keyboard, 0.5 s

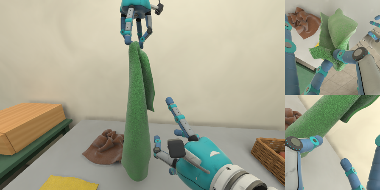R 65 184 203, -35 20 91, 93 -1 36, 44, tips 0 -29 123, 93 0 111, 0 28 123, -93 0 111. L -20 -38 345, -1 100 0, 98 1 -19, 4, tips 0 10 120, 83 0 119, 0 -7 119, -76 0 121. Base. Head 6 20. Camera 536, 0 34 94, 100 0 0

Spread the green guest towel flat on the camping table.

R> a11 r18 w13 i2 e1 j1 x13 thumb 0 7 -2 index -1 0 1 middle 0 -10 -3 ring 1 0 1 L> x4
